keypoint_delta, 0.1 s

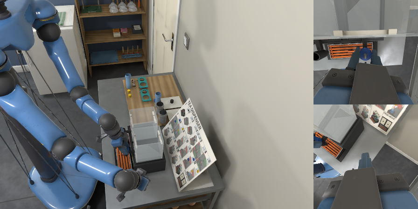R -26 994 537, 31 82 48, 84 0 -54, 0. L -130 1032 724, 31 95 0, -1 1 -100, 34. Base. Camera 1194, 2 70 72, 100 -3 0

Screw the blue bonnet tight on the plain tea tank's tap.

R500500500496500502504500497 L500500504496499498503500482 B500500500
